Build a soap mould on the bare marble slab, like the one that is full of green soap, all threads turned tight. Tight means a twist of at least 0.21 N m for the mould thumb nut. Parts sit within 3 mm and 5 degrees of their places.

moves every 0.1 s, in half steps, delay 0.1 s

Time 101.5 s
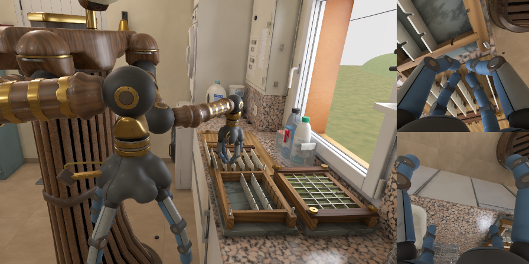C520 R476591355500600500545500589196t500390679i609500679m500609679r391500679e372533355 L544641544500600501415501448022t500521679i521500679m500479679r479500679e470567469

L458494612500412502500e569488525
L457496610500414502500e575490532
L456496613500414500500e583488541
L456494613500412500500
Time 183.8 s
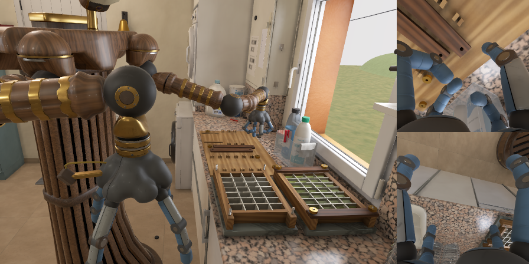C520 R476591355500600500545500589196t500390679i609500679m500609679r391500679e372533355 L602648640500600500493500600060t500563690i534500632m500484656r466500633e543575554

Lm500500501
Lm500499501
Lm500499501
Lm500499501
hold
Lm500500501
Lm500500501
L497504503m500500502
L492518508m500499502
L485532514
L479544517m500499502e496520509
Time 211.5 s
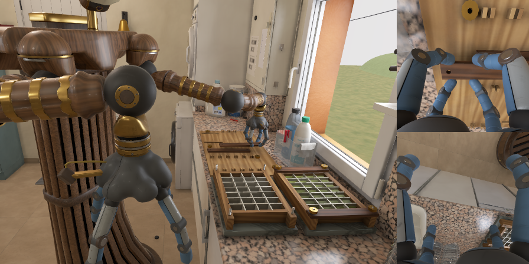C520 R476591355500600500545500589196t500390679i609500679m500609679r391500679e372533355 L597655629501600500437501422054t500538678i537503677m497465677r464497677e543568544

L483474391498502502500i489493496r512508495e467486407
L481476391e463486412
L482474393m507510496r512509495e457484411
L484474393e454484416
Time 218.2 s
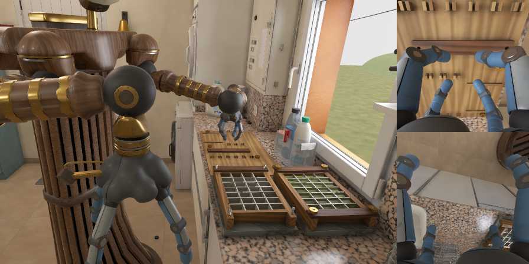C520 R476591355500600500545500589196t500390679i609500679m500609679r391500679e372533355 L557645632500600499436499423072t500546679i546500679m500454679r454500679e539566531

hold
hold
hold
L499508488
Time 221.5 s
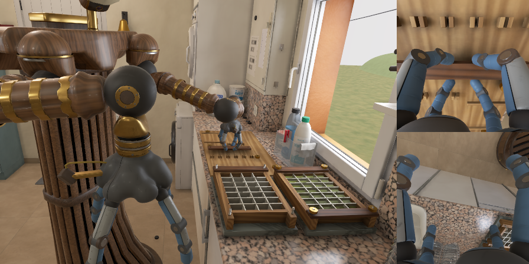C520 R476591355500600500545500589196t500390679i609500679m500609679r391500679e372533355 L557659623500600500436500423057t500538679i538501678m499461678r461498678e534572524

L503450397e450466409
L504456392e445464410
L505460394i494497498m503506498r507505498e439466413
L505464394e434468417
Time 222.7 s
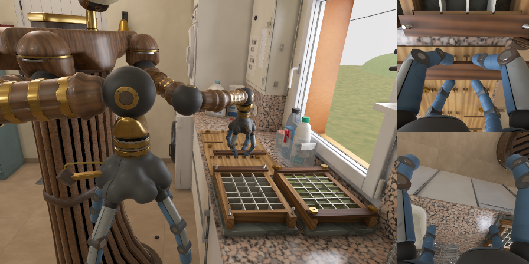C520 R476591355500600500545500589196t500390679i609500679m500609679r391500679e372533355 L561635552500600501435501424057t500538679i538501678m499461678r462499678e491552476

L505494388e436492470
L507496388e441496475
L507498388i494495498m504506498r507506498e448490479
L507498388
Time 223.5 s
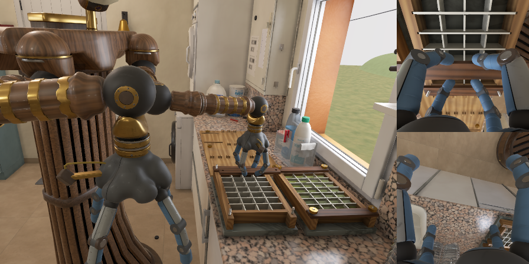C520 R476591355500600500545500589196t500390679i609500679m500609679r391500679e372533355 L564634501500600501435500424057t500538679i538501678m499461678r461499678e467549466

L507500388e487502497
L508504390m505506498r507506497e491504498
L508502390e500506500
L508502391e502504502
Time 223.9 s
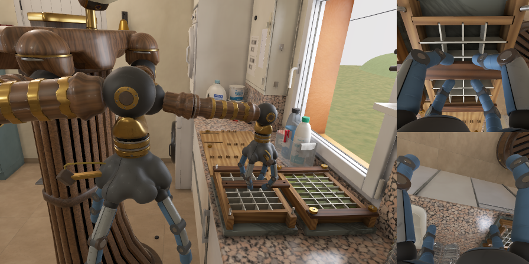C520 R476591355500600500545500589196t500390679i609500679m500609679r391500679e372533355 L565634476499600501435500424057t500538679i538501678m499461678r461499678e463549465

L506508400e513506503
L505516431
L504520462
L501514487498500498500
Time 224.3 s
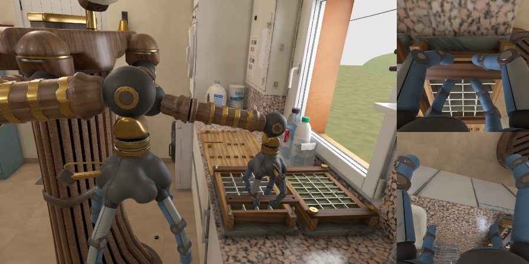C520 R476591355500600500545500589196t500390679i609500679m500609679r391500679e372533355 L566636454499600501435500424057t500538679i538501678m499461678r462499678e464550465

hold
hold
hold
hold
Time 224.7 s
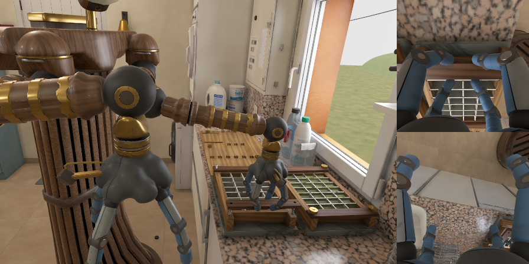C520 R476591355500600500545500589196t500390679i609500679m500609679r391500679e372533355 L567638452500600500435500424057t500538679i538501678m499461678r462499678e464552465

hold
hold
L501496504
hold
hold
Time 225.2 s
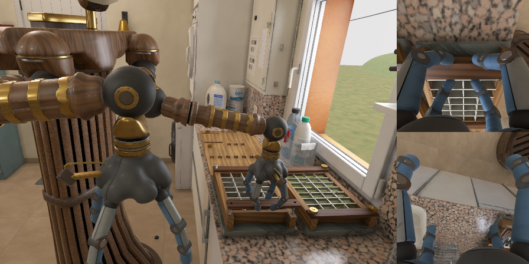C520 R476591355500600500545500589196t500390679i609500679m500609679r391500679e372533355 L567638452500600500435500424057t500538679i538501678m499461678r462499678e464552465

hold
L497502503
L494504501500498502500
L496506501
L498506502
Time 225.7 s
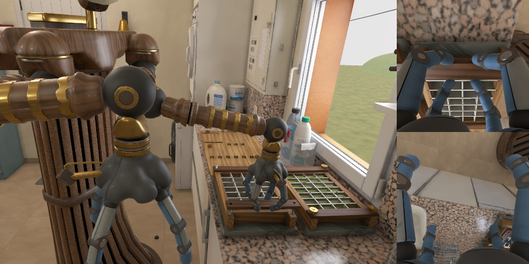C520 R476591355500600500545500589196t500390679i609500679m500609679r391500679e372533355 L566639452499600500435500424057t500538679i538501678m499461678r462499678e464552465

L499508504
L499510504
L499512504
L499512504
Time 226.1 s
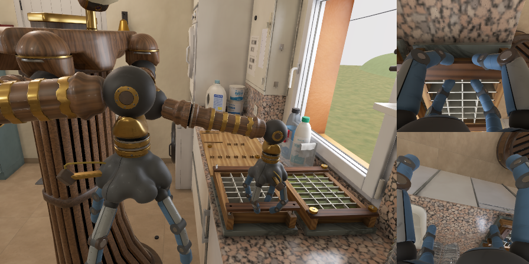C520 R476591355500600500545500589196t500390679i609500679m500609679r391500679e372533355 L567641452499600500435500424057t500538679i538501678m499461678r462499678e465553465

L499506504
hold
hold
L498512502
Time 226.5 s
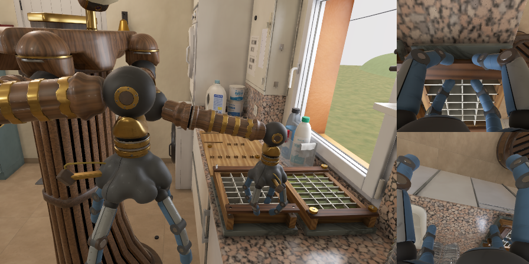C520 R476591355500600500545500589196t500390679i609500679m500609679r391500679e372533355 L567643452499600500435500424057t500538679i538501678m499461678r462499678e465554465

L498526502
L499526504e507516505
L499516504e511506504
hold
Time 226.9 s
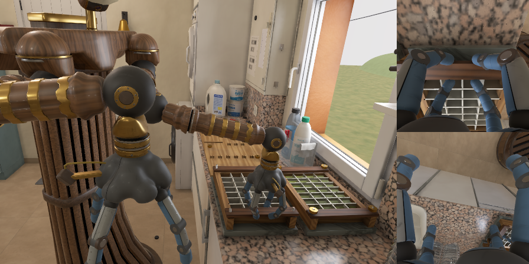C520 R476591355500600500545500589196t500390679i609500679m500609679r391500679e372533355 L567647452499600500435500424057t500538679i538501678m499461678r462499678e465557466

hold
hold
hold
L498508502
L498510502
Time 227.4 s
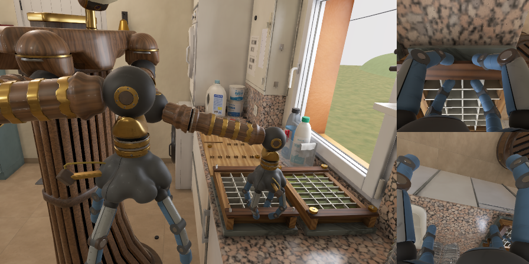C520 R476591355500600500545500589196t500390679i609500679m500609679r391500679e372533355 L567647452499600500435500424057t500538678i538501678m499461678r462499678e465556466

L497510505
L497506505
hold
hold
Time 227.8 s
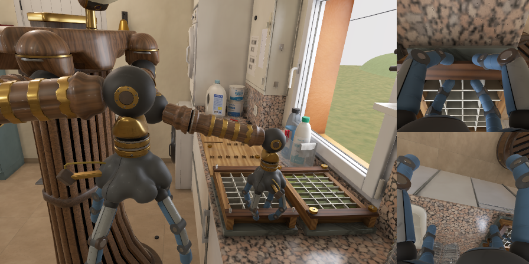C520 R476591355500600500545500589196t500390679i609500679m500609679r391500679e372532355 L567648452499600501435500424057t500538679i538501678m500462677r462499678e465557466

hold
Lt500497499i497497499m503503499r503503499
Lt500499500i499500500m500501500r501500500
L497504503t500501500i501500500m500499500r499500500
L497500503t500502500i502499500m500498500r498500500
L497488505t500502500i503499500m500497500r497501500
L499474504t500503500i503499500m500496500r497501500
L498466502t500504499i504499499m501496500r496501500
L497468503t500504500i504500500m501498501
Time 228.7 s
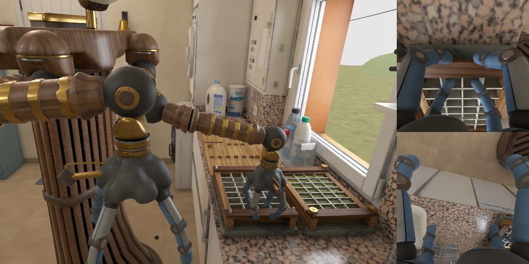C520 R476591355500600500545500589196t500390679i609500679m500609679r391500679e372532355 L567646452499600500435500424063t500541679i541501678m499459677r459499678e465556466

L498480502i503499501m501498501r497500501
Lm500498501r498500501
L501498504
Li501500500
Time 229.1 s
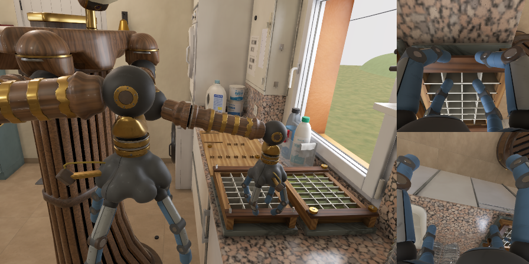C520 R476591355500600500545500589196t500390679i609500679m500609679r391500679e372532355 L566642452499600500435500424070t500545679i545500679m500456678r455499678e464554465

L499496506t500497500i497500500m500502500r502501500
L503490522500492500500t500492500i491500500m500507500r508501500
L512484542500484500500t500488500i488500500m500511500r511500500e513488503
L522480571500472500500t500488500i487500500m500511500r512500500e526488506
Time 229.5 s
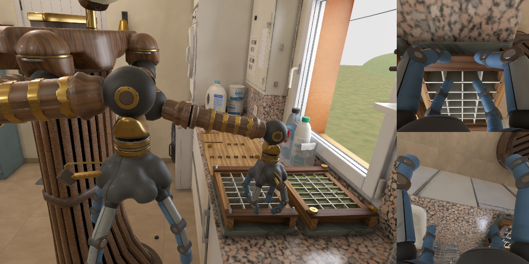C520 R476591355500600500545500589196t500390679i609500679m500609679r391500679e372532355 L567641454499600501437500422065t500542679i543500679m500457678r457500679e465554465

L530480594500462500500i493500500m500511500r511500500e531494509
L535480607500458500500t500495500i494500500m500504500r505500500e538490512
L534484611500458500500t500496500i496500500m500505500r505500500e544494515
L534484611500456500500t500497499i495500498m500503499r503500499e549496518
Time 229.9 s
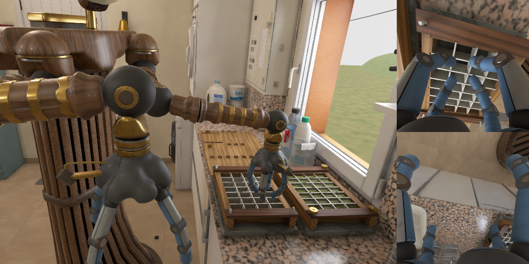C520 R476591355500600500545500589196t500390679i609500679m500609679r391500679e372533355 L573637472499600500459500409041t500530679i531500679m500469679r470500679e470550467

L534486611500456500500t500494498i491500496m500508497r508500497e554498521
L536488611502456500500t500499500i498500500m500501500r501500500e561498525
L536486613502454500500t500501501i502500501e557498526
L534486613500454500500e562500531
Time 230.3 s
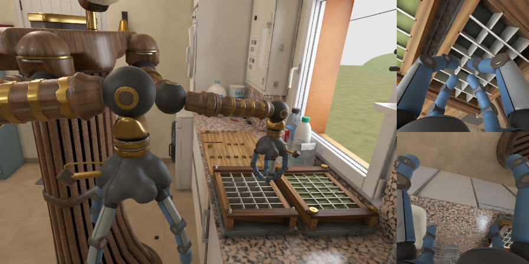C520 R476591355500600500545500589196t500390679i609500679m500609679r391500679e372533355 L581634496499600500492500400031t500525678i524500677m500474677r475500677e481549471

L534488613500454500500e561500533
L536486611502452500500e566496538
L534490611502452500500e567502542
L536490611502464498500e568502546
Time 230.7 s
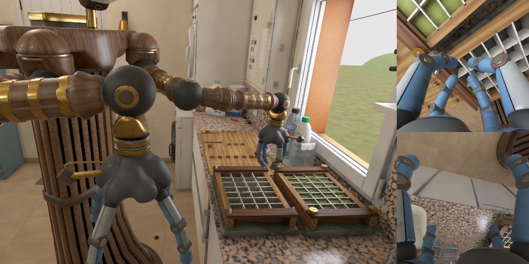C520 R476591355500600500545500589196t500390679i609500679m500609679r391500679e372533355 L589631520499600500528500404035t500527679i528500679m500472678r473500679e495547478

L539492610500476498500e567502550
L539506610500484500500e571512560
L539516610500490500500e570520564
L537530607e567524567
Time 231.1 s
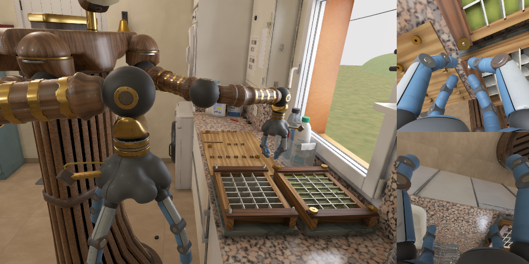C520 R476591355500600500545500589196t500390679i609500679m500609679r391500679e372533355 L598631543500600500548500412035t500527679i528500679m500472678r473500679e511548489

L534540603502498500500e560528566
L532540597502498498500
L529542590
L520536569
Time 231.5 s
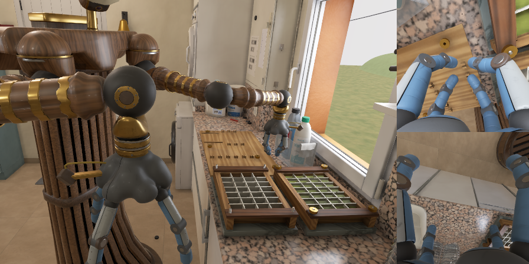C520 R476591355500600500545500589196t500390679i609500679m500609679r391500679e372533355 L606639565499600500550501413035t500527679i528500679m500472678r473500679e524553504

L512528544
L504516519
hold
hold
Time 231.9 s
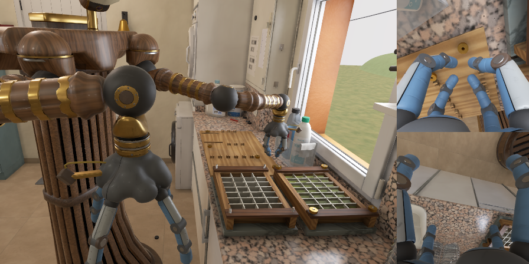C520 R476591355500600500545500589196t500390679i609500679m500609679r391500679e372533355 L610645576500600500550500413035t500527679i528500679m500472678r473500679e530558512

hold
L510518500500498500500e509506514
L522538499
L524556499
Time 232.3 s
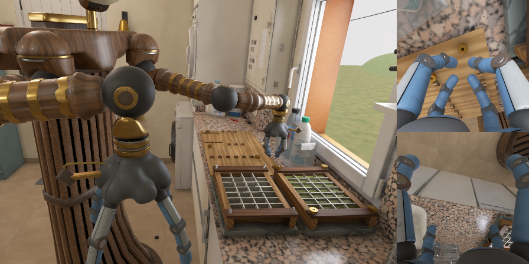C520 R476591355500600500545500589196t500390679i609500679m500609679r391500679e372533355 L611646575500600500551500414035t500527679i528500679m500472678r473500679e530558512

L520564498
L510558500
L502542502e506520515
L498530502
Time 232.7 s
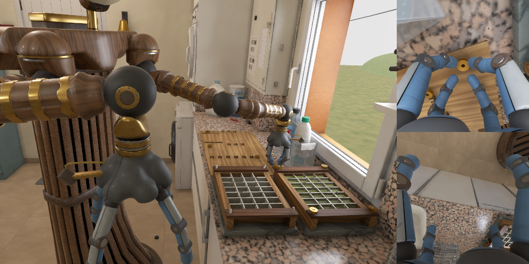C520 R476591355500600500545500589196t500390679i609500679m500609679r391500679e372533355 L615659574499600500551501414035t500527679i528500679m500472678r473500679e531565517

L498522502
L497514503
hold
hold
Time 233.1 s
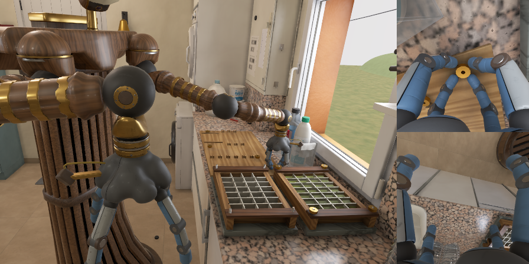C520 R476591355500600500545500589196t500390679i609500679m500609679r391500679e372533355 L615664574500600500551500414035t500527679i528500679m500472678r473500679e532567518

hold
Lt500501500
L498502502
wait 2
Lt500498500i498500500m500502500r502500500
Lt500496500i496500500m500504500r504500500
Li496500500r505500500
Lt500496500i495500500m500504500r505500500
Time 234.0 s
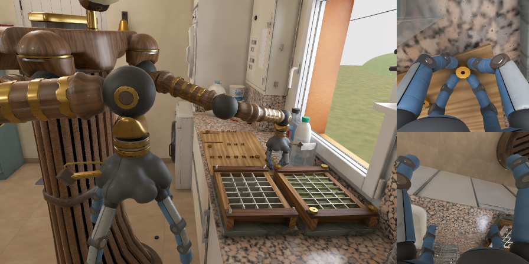C520 R476591355500600500545500589196t500390679i609500679m500609679r391500679e372533355 L615665574500600500551500414031t500525679i526500679m500474679r475500679e532568518

Lt500496500i495500500m500504500r505500500
Lt500496500i495500500m500504500r505500500
Lt500499500i499500500m500501500r501500500
Lt500497498i494500497m500505497r506500497
Lt500493496i489500494m500510494r511500494
